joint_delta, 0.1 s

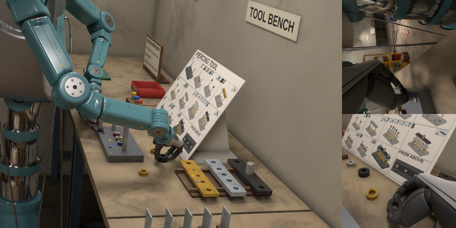R joints 31 22 -33 60 74 -50 -24, 499 -148 839, -22 41 -88, 89 47 0, 29, tips 16 25 125, 24 69 125, 6 69 125. L joints 55 38 -118 110 -29 -11 14, 266 16 859, 57 -42 -71, 59 81 -1, 3, tips 15 -34 124, 16 -59 125, 6 -44 64. Torso joints 430. Base. Camera 325 -1789 1520, 10 95 -31, 99 -7 12

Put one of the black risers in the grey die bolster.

R500499500497501500499485t502514497i499493498m500494499 L509501494509506495500497t501487495i502513496m500499499 B500500500
